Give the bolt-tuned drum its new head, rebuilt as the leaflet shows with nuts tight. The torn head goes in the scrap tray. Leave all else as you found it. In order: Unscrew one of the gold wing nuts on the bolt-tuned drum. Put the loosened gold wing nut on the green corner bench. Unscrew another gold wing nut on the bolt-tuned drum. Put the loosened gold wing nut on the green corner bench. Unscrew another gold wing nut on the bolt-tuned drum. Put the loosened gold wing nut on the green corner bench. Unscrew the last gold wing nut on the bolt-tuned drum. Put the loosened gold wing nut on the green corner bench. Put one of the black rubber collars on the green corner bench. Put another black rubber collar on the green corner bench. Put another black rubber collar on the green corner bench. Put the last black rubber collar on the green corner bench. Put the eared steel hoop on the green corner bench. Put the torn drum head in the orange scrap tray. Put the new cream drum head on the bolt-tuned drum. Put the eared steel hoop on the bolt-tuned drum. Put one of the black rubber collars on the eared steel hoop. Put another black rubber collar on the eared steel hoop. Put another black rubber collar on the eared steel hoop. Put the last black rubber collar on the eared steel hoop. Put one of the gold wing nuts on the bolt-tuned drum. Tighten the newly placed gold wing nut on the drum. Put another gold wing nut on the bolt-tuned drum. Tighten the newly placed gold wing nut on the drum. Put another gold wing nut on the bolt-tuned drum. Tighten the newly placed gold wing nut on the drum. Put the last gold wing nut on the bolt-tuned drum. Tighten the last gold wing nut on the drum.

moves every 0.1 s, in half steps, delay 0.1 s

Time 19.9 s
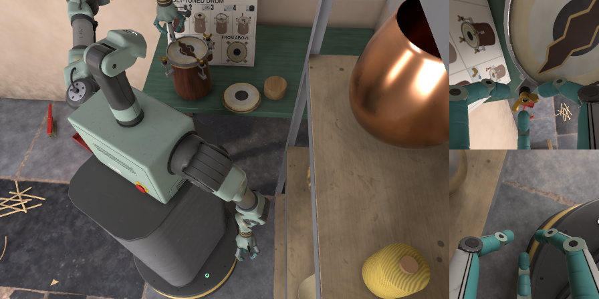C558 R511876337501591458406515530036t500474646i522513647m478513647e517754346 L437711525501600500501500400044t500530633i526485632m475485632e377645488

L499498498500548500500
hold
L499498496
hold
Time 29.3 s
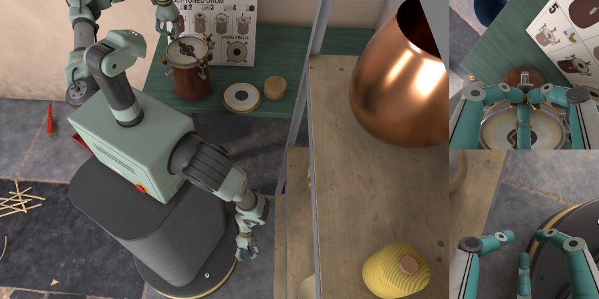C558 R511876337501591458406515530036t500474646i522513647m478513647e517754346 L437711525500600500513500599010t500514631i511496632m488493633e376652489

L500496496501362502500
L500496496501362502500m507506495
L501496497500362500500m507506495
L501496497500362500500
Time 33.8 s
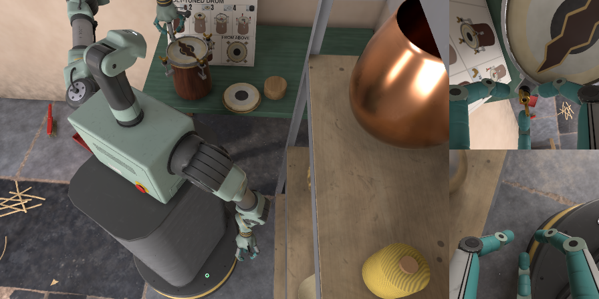C558 R511876337501591458406515530036t500474646i522513647m478513647e517754346 L437711525501600500505500400044t500530633i526485633m474485633e377645488

hold
hold
hold
L500498500500500500500t500498500i496502500m504502500
L501498502498502501500t500491500i489506500m511506500
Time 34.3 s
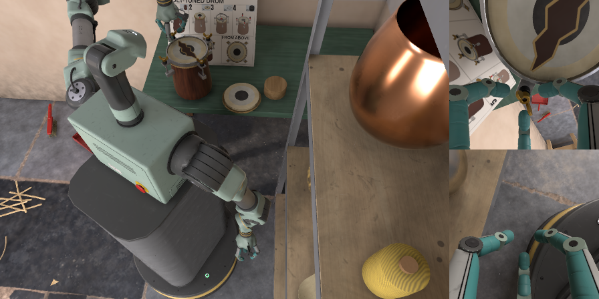C558 R511876337501591458406515530036t500474646i522513647m478513647e517754346 L437711525501600500498500400043t500530633i526486633m474486633e377645488

L501498502498504501500t500487500
L500498500500496500500t500488500i489506500m511506499
L497498497500454500500t500491500i495503500m505503499
L497496497500404500500t500504500i495503500m504502500
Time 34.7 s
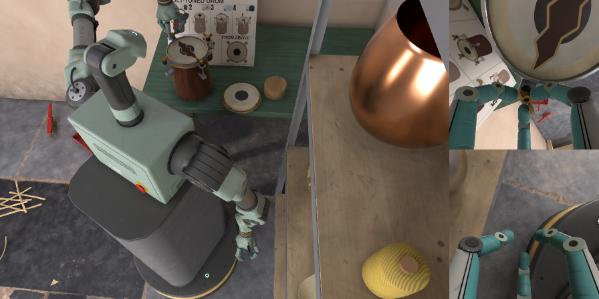C558 R511876337501591458406515530036t500474646i522513647m478513647e517754346 L437711526500600500503500400016t500517633i514492633m486492633e378645488

L495496498500366500500t500503498i498501498m503501498
L497498497500354500500t500498496i493504494m507505494e498504501
L497498492500352500500t500488494i487508490m514510489
L497496491500352500500t500489494i488507491m513510490
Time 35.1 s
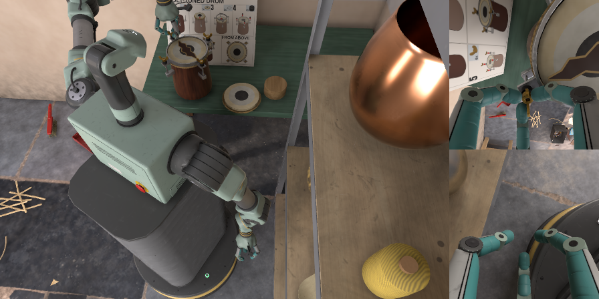C558 R511876337501591458406515530036t500474646i522513647m478513647e516754346 L436712526500600500575499434009t500517631i509495629m492493629e377646488

L499494492500352500500t500490495i490506493m509508493
L499496492500352500500
L502496493500352500500
L502496493501352502500m509509492
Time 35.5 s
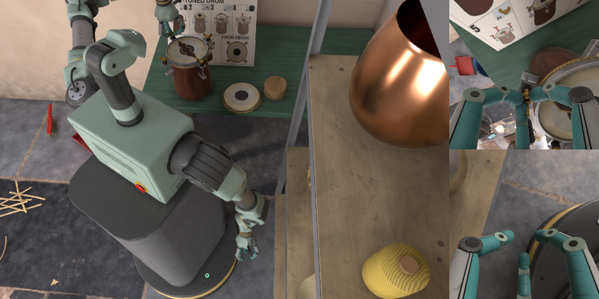C558 R511876337501591458406515530036t500474646i522513647m478513647e516754346 L436711525500600500598500518009t500517632i509495630m493492630e375648489

L504496492500352500500
L504496494500352500500
L505496496500352500500t500492494m508508493
L505496496500352500500t500492495i491506493m507508494
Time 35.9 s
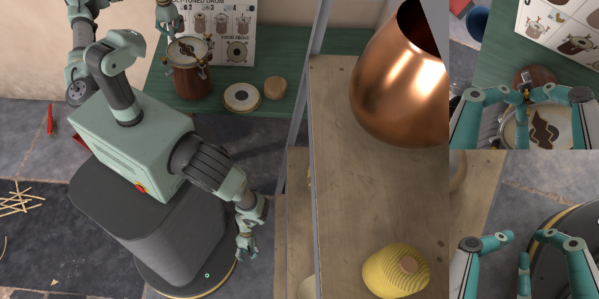C558 R511876337501591458406515530036t500474646i522513647m478513647e516754346 L437711524500600500548500588009t500517632i509495630m493492630e375650489

L504496499501352502500
L504496499500352500500i492505493
L504496500500352500500t500493495
L503496501500352500500i492505494m506508495
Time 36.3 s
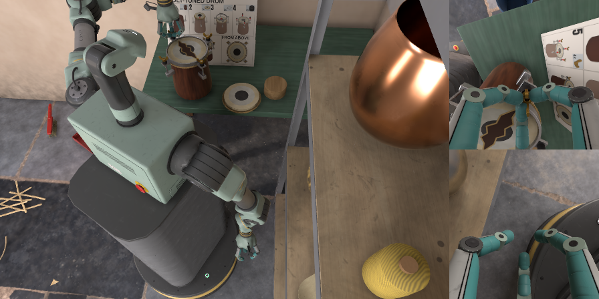C558 R511876337501591458406515530036t500474646i522513647m478513647e516754346 L438711524500600500462500593009t500517632i509495630m493492631e376653490

L503496503500352500500t500493496
L501496504500352500500i493505494m506507495
L501498504501352502500t500494496
L499498503501352502500m505507495
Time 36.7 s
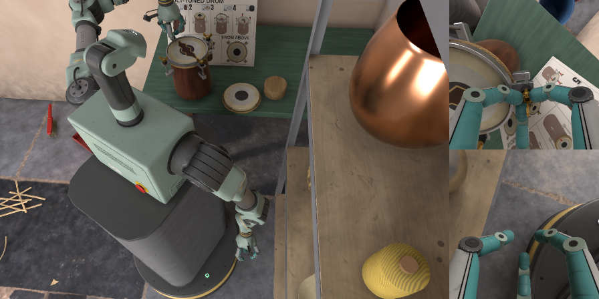C558 R511876337501591458406515530036t500474646i522513647m478513647e516754346 L438711525500600499404500529009t500517632i509495631m493492631e377656490

L497498503500352500500
L496498501500360500500
L496496501500400500500m504507496
hold
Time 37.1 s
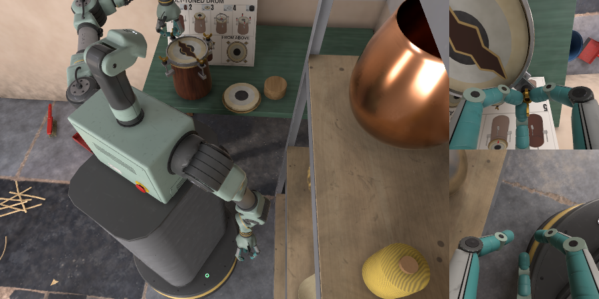C558 R511876337501591458406515530036t500474646i522513647m478513647e516754346 L438711525500600499413500450009t500517632i509495631m493492631e377659491

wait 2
L497498497
Lt500496498i495504496m503505497
L497498497500502500500t500499499i498501499m501502499
L494498496500506500500t500501500i501500500m499500500
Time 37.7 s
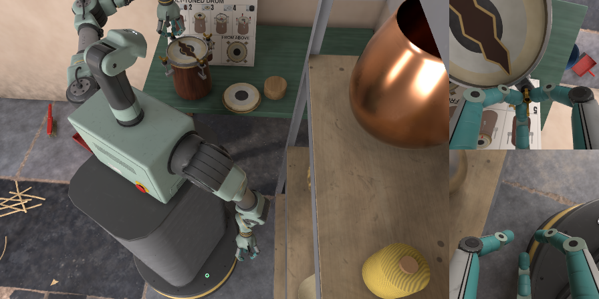C558 R511876337501591458406515530036t500474646i522513647m478513647e516754346 L438711526500600500417500444009t500517632i509495631m493492631e377660491

L494498496500508500500t500502500i502499500m498499500
L492498495500518500500t500503500i503498500m497499500
L494498496500556500500t500505500i504498500m495499500
L494498496500600500500t500511501i514492501m483494501
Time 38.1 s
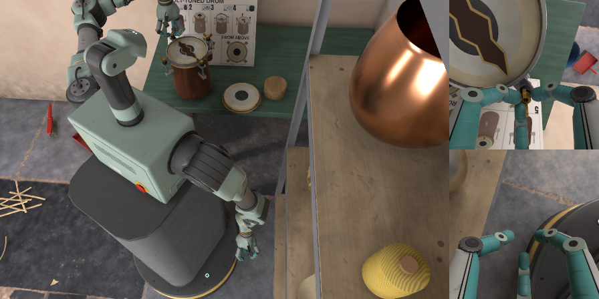C558 R511876337501591458406515530036t500474646i522513647m478513647e516754346 L438711525500600500411500454016t500521632i512492631m491489631e376659491

L497496497500632500500t500510501i518490501m479492501
L499496498500642500500i512493501m481494501
L501496497500644500500t500502500i505498501m493498501
L501496497500644500500m500501501
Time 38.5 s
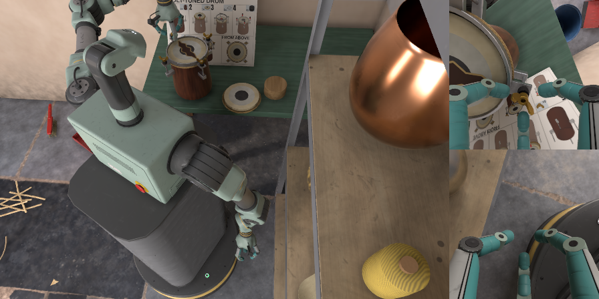C558 R511876337502591458406515530036t500474646i522513647m478513647e516754346 L437711525500600500406500533047t500530633i526484632m471483632e376656490

L499498498500644500500
L499496498500642500500
L499498496500642500500
L500496496500642500500
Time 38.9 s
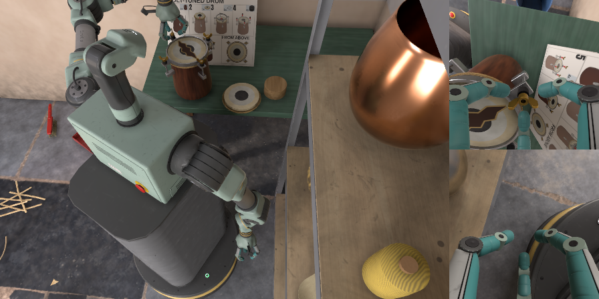C558 R511876337501591458406515530036t500474646i522513647m478513647e516754346 L437711525499600500464500593044t500530633i526485633m473485633e376653490

L500498496500644500500
L501496497500644500500
L499496498502644499500
L499496498500644500500
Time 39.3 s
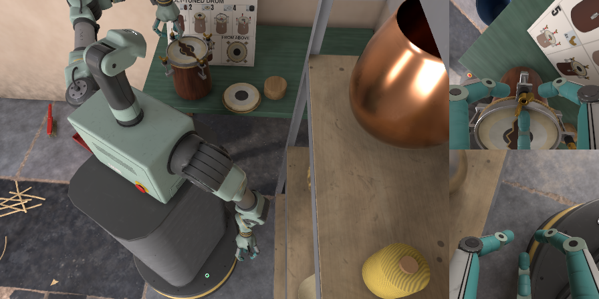C558 R511876337501591458406515530036t500474646i522513647m478513647e516754346 L437711525499600500548500588044t500530633i526485633m474485633e377651489

L499496496500644500500
L500496496500644500500
L501496497499644498500
L499498498500644500500
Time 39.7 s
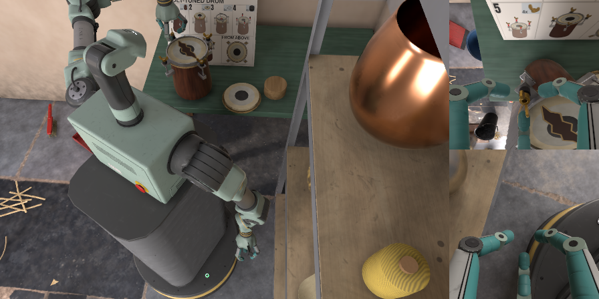C558 R511876337501591458406515530036t500474646i522513647m478513647e516754346 L437711525500600500598500520044t500530633i526485633m474485633e376648489

L499498498500642500500
L499498498500642500500
L501496497500642500500
L499496498500644500500
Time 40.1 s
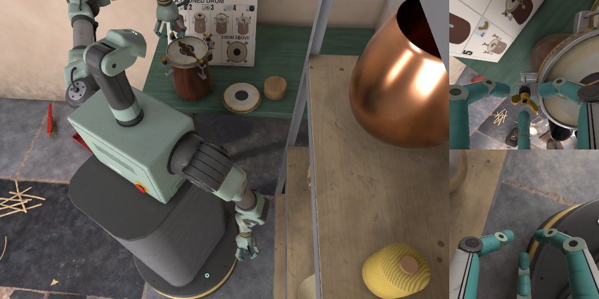C558 R511876337501591458406515530036t500474646i522513647m478513647e516754346 L437711525500600500579500439044t500530633i526485633m474485633e377647488

L499496496500644500500
L499496496500644500500
L499496498500644500500
L501496497500636500500
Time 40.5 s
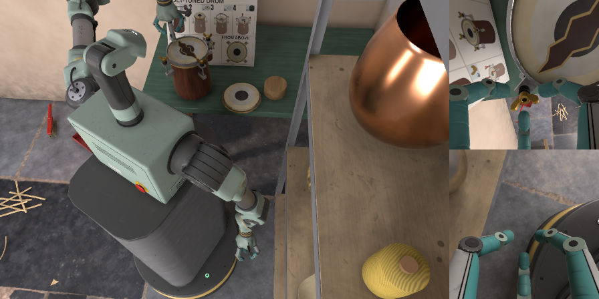C558 R511876337501591458406515530036t500474646i522513647m478513647e516754346 L437711525500600500504500400044t500530633i526485633m474485633e377645488

L501498497500596500500
hold
hold
hold
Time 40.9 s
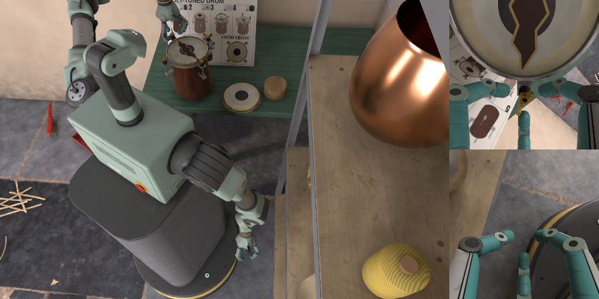C558 R511876337501591458406515530036t500474646i522513647m478513647e516754346 L437711525500600500463500407044t500530633i526485633m474485633e378644488

L499496496500500500500
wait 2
L499500498t500495500i496502500m504502500
L497500499t500487500i489506500m511506500
Lm511506500
L497498499500490500500t500490500i489506500m511506500
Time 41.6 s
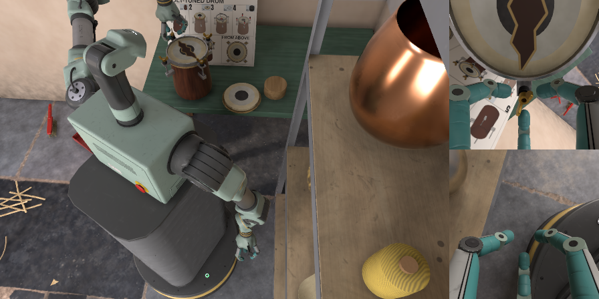C558 R511876337501591458406515530036t500474646i522513647m478513647e516754346 L437711525500600500463500407030t500522633i520488633m479488633e377644488

L499498496500450500500t500502499i498501499m502501499
L499498496500404500500t500499498i495503497m505503497e503504501
L500498496500370500500t500498500i497502500m503502500
L500496496502360499500t500497501
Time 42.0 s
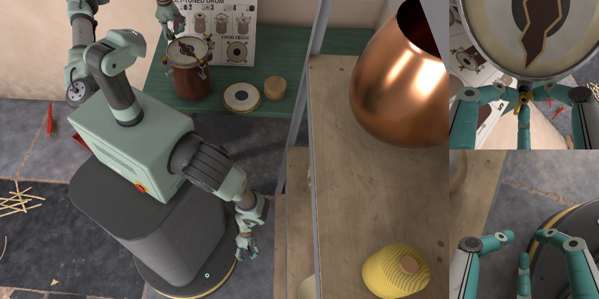C558 R511876337501591458406515530036t500474646i522513647m478513647e517754346 L437712525500600500497500400017t500518632i514492632m486492632e377645488

L502496495502356499500t500496501i501499501
L500498496500356500500t500498498i497502498m502501498
L501498497500356500500t500495496i493505494m506504495
L499498498500356500500t500493494i489507491m510506492
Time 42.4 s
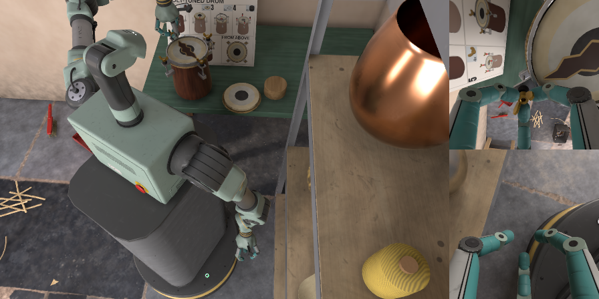C558 R511876337501591458406515530036t500474646i522513647m478513647e517754346 L437711525501600500574500432014t500516633i513492633m489493632e376647488

L501496497500356500500i489507492
L503496497500356500500
L503494497500356500500i490506493
L504496499500356500500
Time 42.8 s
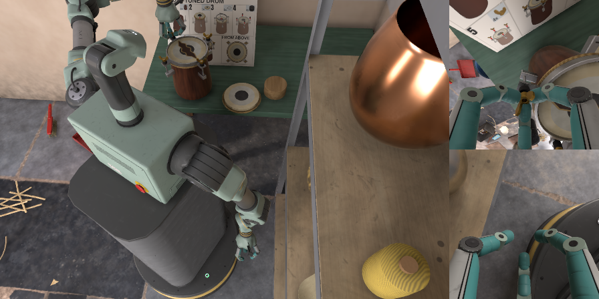C558 R511876337501591458406515530036t500474646i522513647m478513647e517754346 L437712524500600500599500512010t500515631i512493631m490495630e376649489

L502496499500356500500
L502494499500354500500e510508505
L503494501500354500500
L501494502500356500500
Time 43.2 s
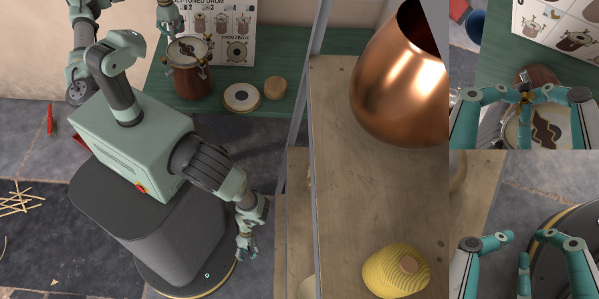C558 R511876337501591458406515530036t500474646i522513647m478513647e516754346 L437712524500600500555500584010t500515631i512493632m490495630e377651489

L501494502500356500500
L499494503500356500500
L498494501500354500500
L498492501502356499500
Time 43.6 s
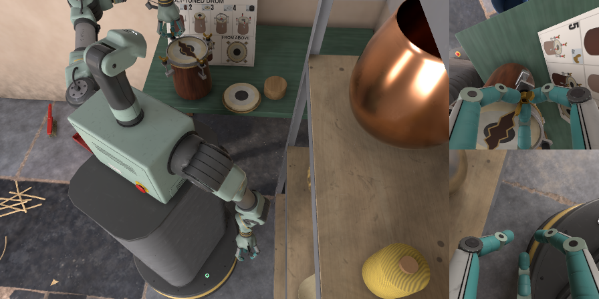C558 R511876337501591458406515530036t500474646i522513647m478513647e516754346 L438712525499600499471501596010t500515631i512493632m490495631e377653490

L496492501502356499500
L496492500500356500500
L496492500500354500500
L496492500500362500500
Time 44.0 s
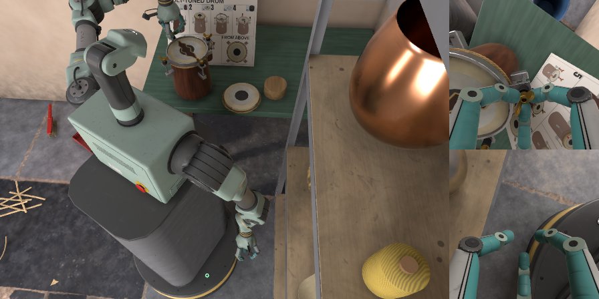C558 R511876337501591458406515530036t500474646i522513647m478513647e516754346 L438711525500600499408500540010t500514630i512492632m491495630e377656490

L497492499500404500500
L497488497500450500500
L499480496t500495497i489507491
L499476496t500497499i491506493m506503496
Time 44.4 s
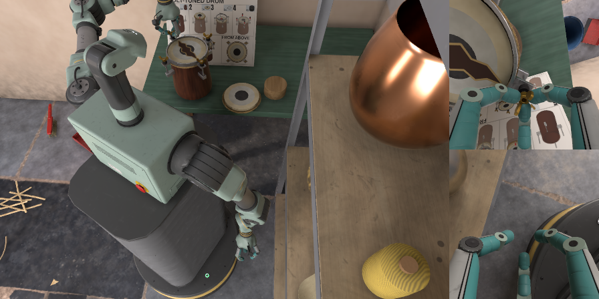C558 R511876337501591458406515530036t500474646i522513647m478513647e516754346 L437710526500600499401500487010t500514630i512493632m491495630e376657490

L501474497t500498499i492505494m504502497
L501476497
hold
Lm505501497
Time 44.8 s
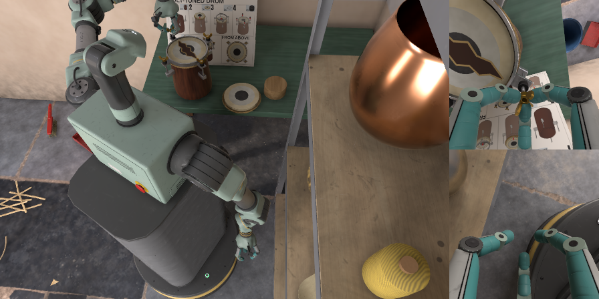C558 R511876337501591458406515530036t500474646i522513647m478513647e516754346 L437706526500600499401500487010t500515631i511493632m490496630e377655490

hold
hold
L490478495500532500500
L476464492500566500500
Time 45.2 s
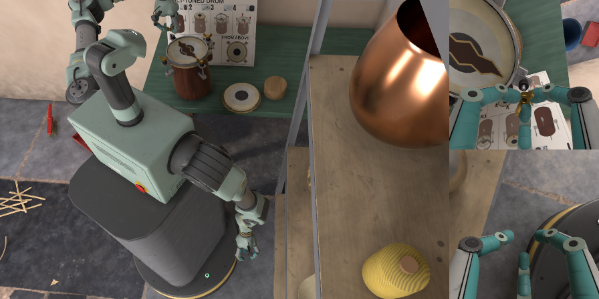C558 R511876337501591458406515530036t500474646i522513647m478513647e516754346 L437706526500600499401500487010t500515631i511493632m490496630e377654490

L449474489500600500500
L431506485500618500500t500496498i492505493
L420536485500626500500t500495498i491506493m507502496
L422552484500630500500t500494497i489507491m508503495
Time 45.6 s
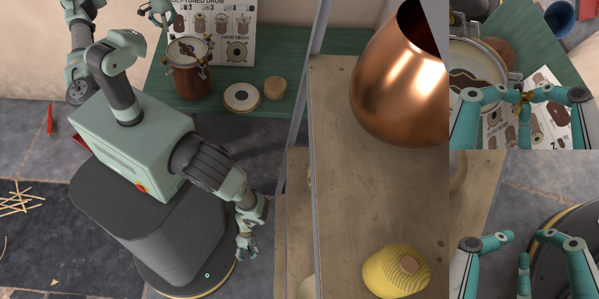C558 R511876337501591458406515530036t500474646i522513647m478513647e516754346 L429704524500600499411500545010t500515631i512493632m490496630e367652487

L429562486500630500500t500495497
L437570485500630500500e444520480
L446578488500630500500
L453582489500630500500
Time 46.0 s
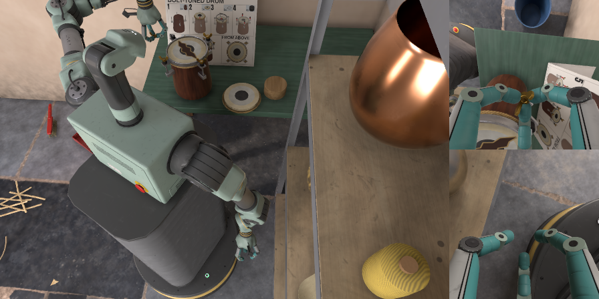C558 R510876337501591458406515530036t500474646i522513647m478513647e517754346 L416715522500600500468500595010t500514631i512493632m490496630e356656484

L460586491500630500500
L465588492500630500500
L471590491500630500500
L478592493500630500500
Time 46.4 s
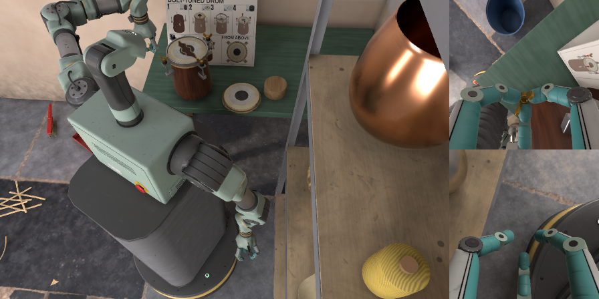C558 R511876337502591458406515530036t500474646i522513647m478513647e517754346 L409731521499600500545501589010t500514631i512493632m490496630e351662482

L485594493500630500500
L488594496499628498500
L492594496501630497500e514526508
L494592496501626497500
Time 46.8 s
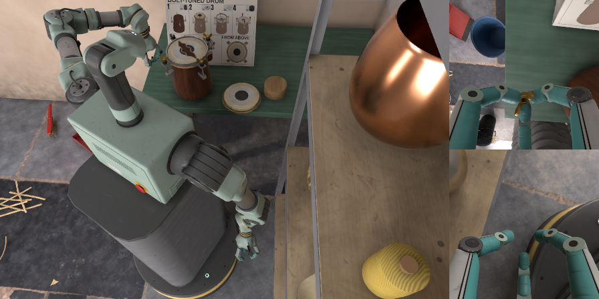C558 R511876337501591458406515530036t500474646i522513647m478513647e517754346 L406748520499600499595501532010t500514631i512493632m490496630e352667482

L497588497502610499500
L499582496500586500500
L499566498500552500500
L501548497
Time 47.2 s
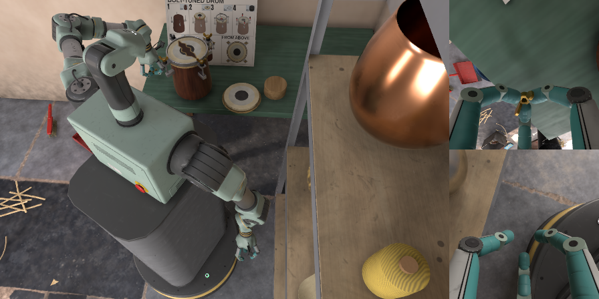C558 R511876337501591458406515530036t500474646i522513647m478513647e516754346 L406764520500600500595500469010t500514631i512493632m490496630e356672484

L499526498t500498500i492505494m505500498
L501510497502500499500
Lt500498499i492505493
hold
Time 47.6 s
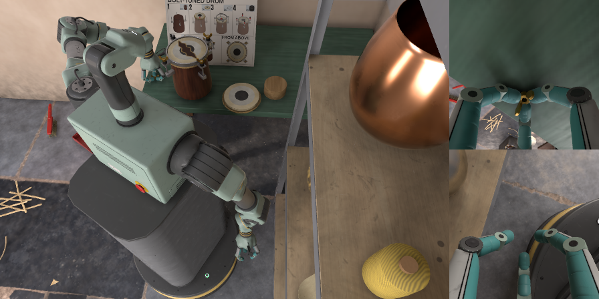C558 R511876337501591458406515530036t500474646i522513647m478513647e516754346 L406769520500600500593500464010t500515632i512493632m490495630e356674485

hold
hold
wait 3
Lt500499500i496503497m502500499
L501494497t500501500i499500500m501500500
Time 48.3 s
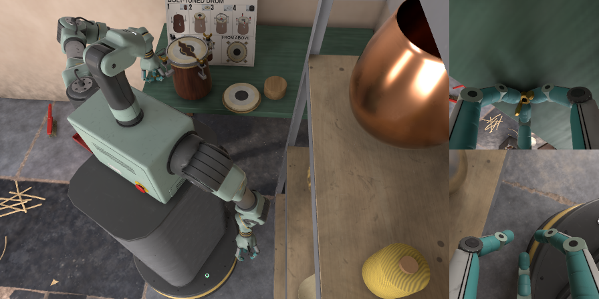C558 R511876337502591458406515530036t500474646i522513647m478513647e516754346 L406769520500600500593500464010t500515631i512493632m490495630e356674484

Lt500502500i501499500m499499500
Lt500503500i502499500m497498500
Lt500504500i503498500m496498500
Lt500508501i508496500m491494501
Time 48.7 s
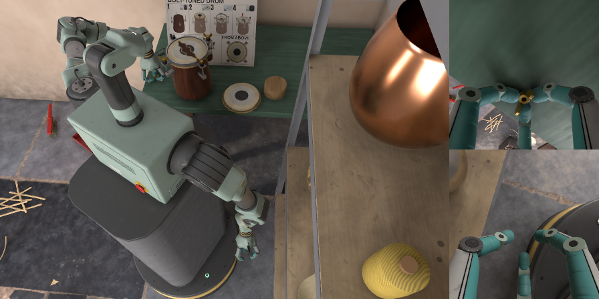C558 R511876337501591458406515530036t500474646i522513647m478513647e516754346 L406769520500600500593500464016t500518631i514491632m488494631e356674484

Lt500511500i512494500m487492501
Lt500509500m488493501
Lt500506501m492495501
Lt500502501
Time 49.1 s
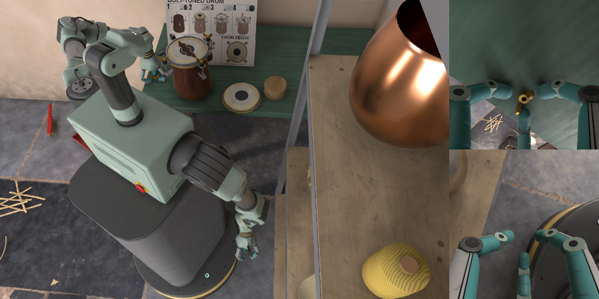C558 R511876337501591458406515530036t500474646i522513647m478513647e516754346 L406769520500600500593500464041t500529632i525486632m475486632e356674484

hold
L499496498
L499482498
L499458498
L501424497
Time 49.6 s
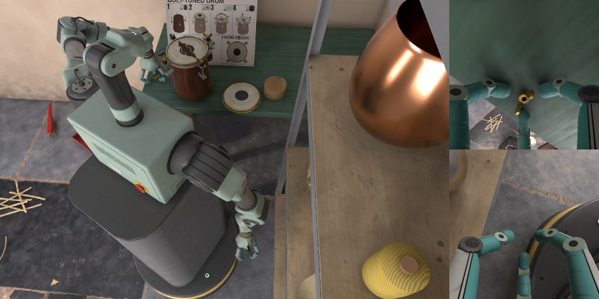C558 R511876337501591458406515530036t500474646i522513647m478513647e516754346 L406768520500600500593500464043t500530633i526485632m474485632e356673484

L501394497
L501372497
L501362497
L504360494
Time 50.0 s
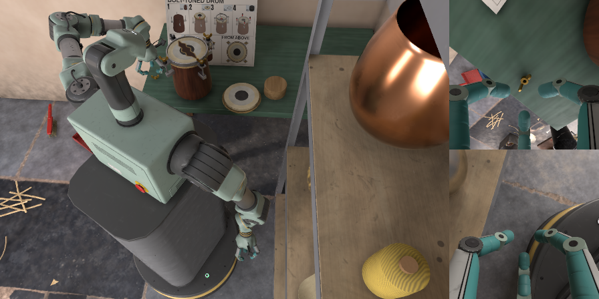C558 R511876337502591458406515530036t500474646i522513647m478513647e516754346 L406750520500600500593500464043t500530633i526485632m474485632e351665482

L510360492
L520362486e504438494
L535366479500504500500
L551376466500518500500
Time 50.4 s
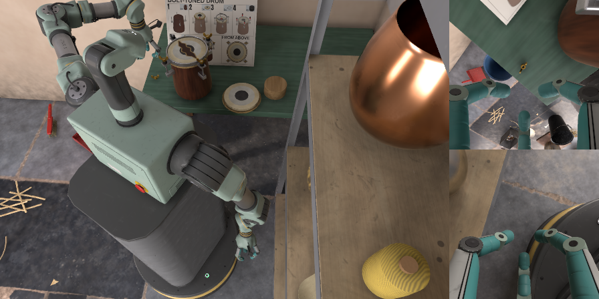C558 R511876337501591458406515530036t500474646i522513647m478513647e517754346 L408726519500600500593500464043t500530633i526485632m474485632e350655480

L569390455498540501500
L584410446499560503500
L599428440501570502500
L610448434500574500500
